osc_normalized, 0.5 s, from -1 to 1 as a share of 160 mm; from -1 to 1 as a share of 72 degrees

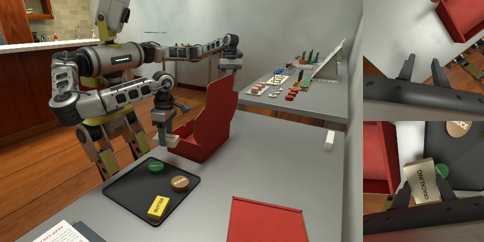R 460 -136 918, 0 0 -100, 28 -96 0, 51. L 478 350 1012, 13 -23 -97, -77 -63 4, 35. Base. Camera 904 -662 1301, -53 74 -42, 82 57 -1

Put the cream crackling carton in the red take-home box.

[0.088, 0.709, -0.090, 0.003, 0.008, -0.181, 0.11, 0.000, 0.000, 0.000, 0.000, 0.000, 0.000, 0.36, 0.000, 0.000, 0.000]
